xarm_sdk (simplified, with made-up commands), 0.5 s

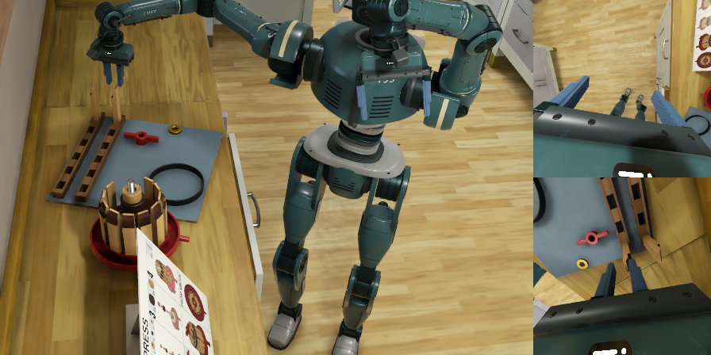R 153 -703 1111, 0 0 -100, 13 -99 0, 24. L 458 126 1473, 18 29 -94, 20 -95 -26, 110. Base. Camera 1561 210 2239, -71 -22 -67, -35 93 7
right.set_servo_cartesian([153.4, -703.2, 1111.0, 179.7, 0.0, 7.7])
right.set_gripper_position(185)
left.set_servo_cartesian([458.1, 125.7, 1472.7, -164.6, -13.2, 8.4])
left.set_gripper_position(850)
base.move(0.0, 0.0, 0.0)

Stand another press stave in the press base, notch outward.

right.set_servo_cartesian([139.4, -714.0, 1106.0, 179.7, 0.0, 12.7])
left.set_servo_cartesian([458.8, 125.7, 1472.4, -164.6, -13.2, 8.3])
base.move(0.1, 0.0, 0.0)
